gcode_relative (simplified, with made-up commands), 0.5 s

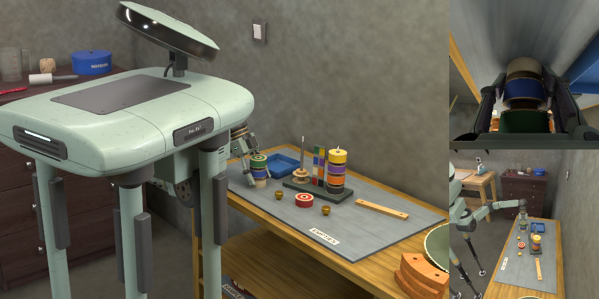R 669 126 37, -2 -50 -86, 100 -3 0, 58. Base. Camera -832 -916 866, 73 58 -37, 62 -79 0

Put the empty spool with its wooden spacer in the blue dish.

G91 G1 X0.1 Y1.5 Z1.0 A0.0 B0.0 C0.0 S74.7
